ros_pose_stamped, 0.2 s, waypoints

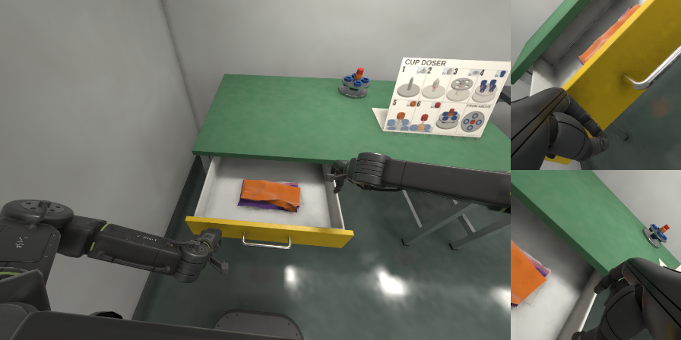R 529 -212 931, 0 0 -100, 100 0 0, 35, tips 12 6 104, 13 72 106, 5 37 63, -8 33 55, -18 32 50. L 346 150 775, 1 0 -100, -100 8 -1, 0, tips 13 -34 104, 14 -43 105, 5 -37 58, -8 -35 51, -18 -34 46. Base. Head 5 50. Camera 130 6 1444, 64 6 -77, 9 -100 0
right_pose: {position: {x: 0.5286, y: -0.2116, z: 0.9310}, orientation: {x: -0.708, y: -0.706, z: -0.001, w: 0.002}}
right_gripper: {position: 0.0353}
right_thumb: {thumb_x: 0.0125, thumb_y: 0.0064, thumb_z: 0.1042}
right_index: {index_x: 0.0128, index_y: 0.0720, index_z: 0.1055}
right_middle: {middle_x: 0.0054, middle_y: 0.0367, middle_z: 0.0626}
right_ring: {ring_x: -0.0081, ring_y: 0.0335, ring_z: 0.0555}
right_little: {little_x: -0.0182, little_y: 0.0325, little_z: 0.0496}
left_pose: {position: {x: 0.3463, y: 0.1501, z: 0.7749}, orientation: {x: -0.678, y: 0.735, z: -0.004, w: 0.001}}
left_gripper: {position: 0.0000}
left_thumb: {thumb_x: 0.0126, thumb_y: -0.0338, thumb_z: 0.1044}
left_index: {index_x: 0.0141, index_y: -0.0429, index_z: 0.1054}
left_middle: {middle_x: 0.0055, middle_y: -0.0365, middle_z: 0.0577}
left_ring: {ring_x: -0.0081, ring_y: -0.0349, ring_z: 0.0507}
left_little: {little_x: -0.0181, little_y: -0.0341, little_z: 0.0460}
base: {forward: 0.0000, left: 0.0000, turn_left: 0.000}
head: {pan: 0.088, tilt: 0.873}

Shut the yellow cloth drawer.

right_pose: {position: {x: 0.5266, y: -0.2241, z: 0.9323}, orientation: {x: -0.708, y: -0.706, z: 0.000, w: 0.002}}
right_gripper: {position: 0.0354}
right_thumb: {thumb_x: 0.0126, thumb_y: 0.0065, thumb_z: 0.1042}
right_index: {index_x: 0.0128, index_y: 0.0724, index_z: 0.1053}
right_middle: {middle_x: 0.0047, middle_y: 0.0367, middle_z: 0.0629}
right_ring: {ring_x: -0.0081, ring_y: 0.0336, ring_z: 0.0549}
right_little: {little_x: -0.0181, little_y: 0.0325, little_z: 0.0497}
left_pose: {position: {x: 0.3451, y: 0.1498, z: 0.7494}, orientation: {x: -0.678, y: 0.735, z: -0.005, w: 0.001}}
left_thumb: {thumb_x: 0.0129, thumb_y: -0.0385, thumb_z: 0.1029}
left_index: {index_x: 0.0150, index_y: -0.0387, index_z: 0.1043}
left_middle: {middle_x: 0.0050, middle_y: -0.0365, middle_z: 0.0585}
left_ring: {ring_x: -0.0082, ring_y: -0.0350, ring_z: 0.0505}
left_little: {little_x: -0.0180, little_y: -0.0341, little_z: 0.0459}
base: {forward: 0.0001, left: 0.0000, turn_left: 0.000}
